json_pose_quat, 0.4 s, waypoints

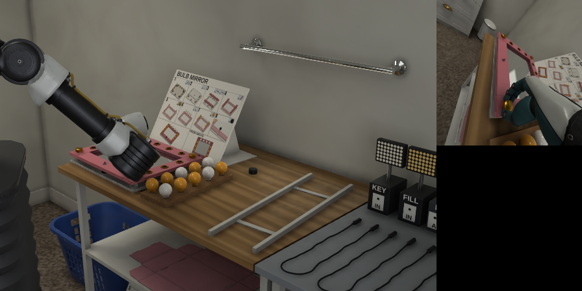R 415 -436 61, 7 -10 -99, 99 11 6, 18, tips 14 28 124, 24 60 124, 7 62 124, -11 43 56, -22 42 51. Base. Camera -1367 -334 779, 92 -20 -34, -21 -98 -1
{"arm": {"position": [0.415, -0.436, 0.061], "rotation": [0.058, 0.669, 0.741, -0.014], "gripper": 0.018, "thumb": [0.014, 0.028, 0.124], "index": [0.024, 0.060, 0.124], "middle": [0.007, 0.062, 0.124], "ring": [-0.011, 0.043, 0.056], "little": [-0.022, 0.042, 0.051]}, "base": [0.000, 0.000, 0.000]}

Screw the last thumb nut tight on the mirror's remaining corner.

{"arm": {"position": [0.416, -0.436, 0.064], "rotation": [0.058, 0.671, 0.739, -0.015], "gripper": 0.003, "thumb": [0.015, 0.037, 0.122], "index": [0.024, 0.058, 0.124], "middle": [0.006, 0.055, 0.122], "ring": [-0.011, 0.043, 0.055], "little": [-0.021, 0.041, 0.051]}}
